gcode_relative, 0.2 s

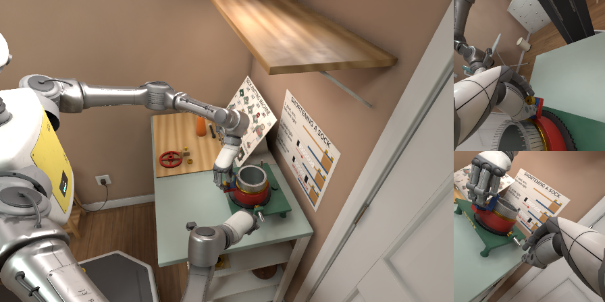R 607 -230 138, 39 16 -91, 84 34 42, 7, tips 17 39 135, 26 62 136, 7 62 135, -10 43 72. L 621 -24 143, 15 -19 -97, 81 59 0, 21, tips 16 -35 133, 25 -72 134, 6 -73 134, -11 -44 65. Base. Camera 345 -651 898, 30 69 -66, 93 -37 4

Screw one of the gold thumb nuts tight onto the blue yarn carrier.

T1 G91 G1 X-0.2 Y0.5 Z0.3 A0.0 B0.0 C0.0 S6.2
T2 G91 G1 X-0.6 Y1.2 Z-0.3 A0.2 B-0.2 C23.4 S20.5
T2 M100 (thumb) -0.2 1.3 -0.3
T2 M100 (index) 0.5 -0.9 0.0
T2 M100 (middle) 0.2 -0.9 0.0
M100 (base) -0.1 0.0 0.0
